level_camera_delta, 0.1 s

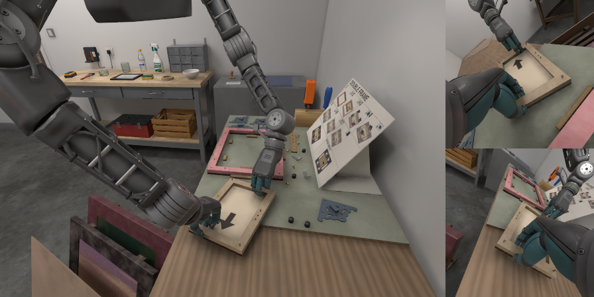R -72 509 425, 0 100 0, 52 -1 86, 17, tips 15 31 124, 23 63 126, 6 63 125, -10 41 58. L 100 510 584, 0 100 0, 51 0 86, 17, tips 15 -30 124, 24 -61 126, 6 -62 125, -10 -41 59. Base. Camera 1392, -2 52 86, 100 5 0

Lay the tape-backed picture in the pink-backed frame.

R499478501500500500485t502515495i498488496m500492497r500501498 L502478503501500499485t501485495i498512497m500507497r500499497 B500500500
